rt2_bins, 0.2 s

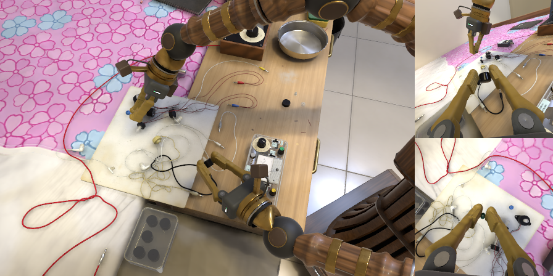R 620 -531 89, 58 -3 -81, -36 -91 -22, 8. L 539 -322 104, 17 -98 -12, -98 -16 -11, 21. Camera 703 -27 731, -26 -47 -84, -88 48 0

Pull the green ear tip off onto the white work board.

0 134 113 116 109 133 116 237 128 128 128 128 128 128 231
